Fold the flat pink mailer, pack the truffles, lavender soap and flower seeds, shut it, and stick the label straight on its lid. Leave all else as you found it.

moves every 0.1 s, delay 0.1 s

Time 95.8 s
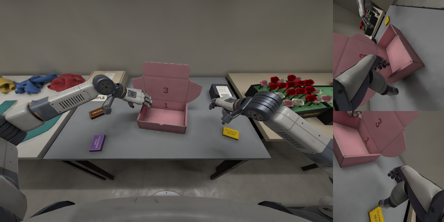C550 R562609338508599512466492594081t515499624i521595625m504595625r488595622l472596607e628586259 L461614358501594534400502498079t515500625i521406626m504405626r488404622l472404607e376569289 E500550

R530505489497531505500 L469494503496470495500
R530505489497530504500 L467498503496469495500
R528506490497528504500 L468498503497469495500
R524511492497524504500 L467499504497469496500e488492481
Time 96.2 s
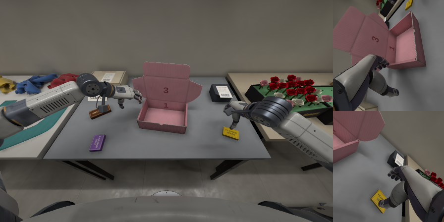C550 R575610333504600504511495599081t515499624i521595625m504595625r488595622l472596607e631583253 L448610359496597526410508457081t515501625i521405625m504405626r488404622l472404607e369566281 E500550

R518517493497518503500 L467499504497469496500
R511523496498510501500 L467499505497469495500
R505527498499505500500 L466500505497468495500
R501524500 L466501507497469495500
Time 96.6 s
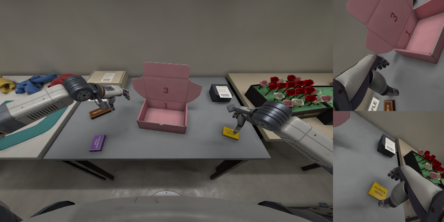C550 R583617330500600500537500593081t515499624i521595625m504595625r488595622l472596607e632583249 L433610360492598519439510421081t515501625i521405625m504405626r488404622l472404607e365563273 E500550

R500519500 L466502508497469495500
R500511500 L466503509497469496500
L466502510497469496500
L466503510497469495500
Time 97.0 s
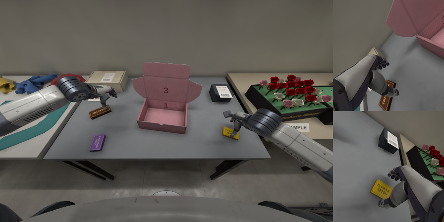C550 R583625330501600500539500592081t515499624i521595625m504595625r488595622l472596607e631586247 L419610363493599511482509402081t515501625i521405625m504405626r488404622l472404607e364564271 E500550

L467504509497469495500
L466504509497469496500e503501507
L468505508497471496500e504500509
L474510507498476497500e504502508
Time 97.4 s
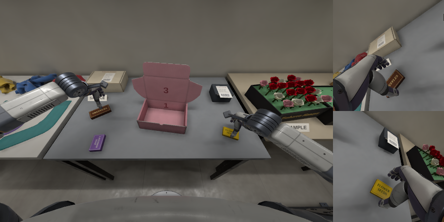C550 R583625330501600500539500592081t515499624i521595625m504595625r488595622l472596607e631586247 L404611367497600504529504404081t515501625i521405625m504405626r488404622l472404607e365564273 E500550

L480515506498482498500
L488522503499490499500
L494526501499495500500
L498525500
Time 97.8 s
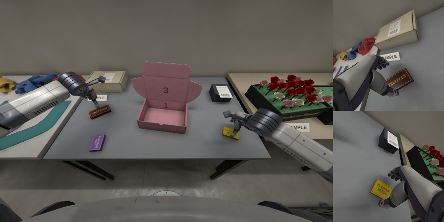C550 R583625330501600500539500592081t515499624i521595625m504595625r488595622l472596607e631586247 L395617369500600500554500416081t515501625i521405625m504405626r488404622l472404607e366566275 E500550

R500501500 L500519501
L500511500
hold
hold
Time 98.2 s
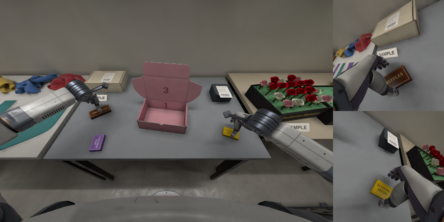C550 R583625330501600500539500592081t515499624i521595625m504595625r488595622l472596607e631586247 L395626369500600500555500417081t515501625i521405625m504405626r488404622l472404607e367569276 E500550

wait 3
L500499499
L500499498
hold
hold
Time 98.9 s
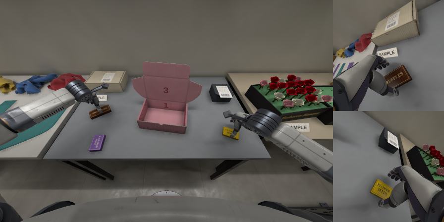C550 R583625330501600500539500592081t515499624i521595625m504595625r488595622l472596607e631586247 L394626369500600500555500416081t515501625i521405625m504405626r488404622l472404607e367569275 E500550

hold
L500510500t500497500i500504500m500505500r500505500l500504502
L501519500501500499500
L501522500t500497500i500504500r500505500l500504502
